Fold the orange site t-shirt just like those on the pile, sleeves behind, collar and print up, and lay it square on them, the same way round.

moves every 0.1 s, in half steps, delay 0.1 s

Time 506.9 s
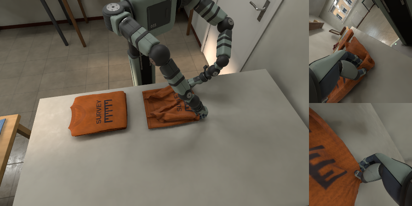C558 R557730368485599497597515517001t514536602i518549605m503549604r489548602e498626385 L550729419484599497597516517002t512466602i518451605m503451604r489453602e597651476

R488504500t504530481i499478489m501489495r501497500 L492504502t506469481i499523489m501510496r500503500
Rr500497500
Ri500477489m500489495r500497500 Li499523489
R491506500 Lt506468480i499524488m501511495r500502500
Rt505530481m500488495
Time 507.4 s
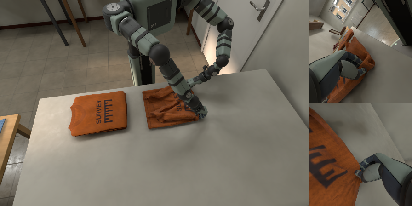C558 R557729368485599497597515517001t514536602i517549605m504549604r489546603e498625384 L550728419484599497597516517002t512466602i517451605m503452604r489455602e597651476

Rt504531480i499476489 Lr500502500
Rr500498499 L496506503r500502499
Ri499476488r500497500 Lt506467479
Rt505532479m501488494
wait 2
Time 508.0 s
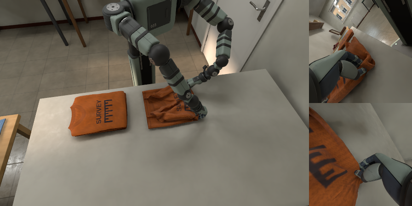C558 R556729368485599497597515517000t513535602i517549605m502547605r489544603e498625384 L550729419484599497597516517002t512466602i518451605m503452604r489456602e597651476

R493498501 L495498504
R491490500 L494490503503500499500
R489484499i499475488 L493484501
R489476499t505533479 L491476500
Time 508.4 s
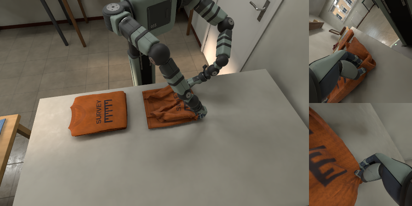C558 R555728368484599497597516517000t514536602i517549606m502547604r489543603e498622384 L549727419485599498597516517001t512465602i518451605m503452604r489456602e597651476

R487470499r500499499 L487472499
R482468499i498475487r500498499 L482468499
R479466500t504534478m502488494 L479466497
R477464496 L477466496
